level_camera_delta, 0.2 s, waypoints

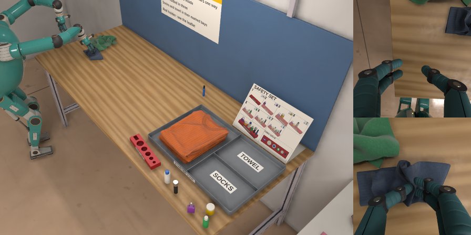R -700 1443 2375, 31 94 12, 57 -8 -82, 0, tips 0 -7 143, 12 10 146, -12 9 145. L -935 1328 2491, -1 100 0, 63 1 -78, 35, tips 0 27 146, 12 -26 147, -12 -25 147. Base. Camera 1488, -1 68 74, 100 1 0

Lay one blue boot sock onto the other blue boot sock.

R499502502500499499500t500515492i500486494m500487494 L500500500500500500501t500500500i500500500m500501500
